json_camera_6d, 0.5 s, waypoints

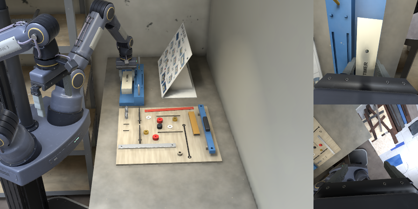R -295 -8 1106, -1 83 56, -45 50 -74, 110. L -166 -147 2132, 1 83 56, -100 2 -2, 56. Base. Camera 1138, 0 -83 -56
{"right": {"position": [-0.295, -0.008, 1.106], "rotation": [0.893, 0.258, -0.369, -0.450, 0.502, -0.739], "gripper": 0.110}, "left": {"position": [-0.166, -0.147, 2.132], "rotation": [0.031, 0.561, -0.827, -0.999, 0.024, -0.021], "gripper": 0.056}, "base": [0.000, 0.000, 0.000]}

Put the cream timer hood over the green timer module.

{"right": {"position": [-0.295, -0.008, 1.106], "rotation": [0.893, 0.257, -0.370, -0.451, 0.502, -0.738], "gripper": 0.110}, "left": {"position": [-0.167, -0.143, 2.131], "rotation": [0.031, 0.547, -0.837, -0.999, 0.021, -0.024], "gripper": 0.047}, "base": [0.000, 0.000, 0.000]}
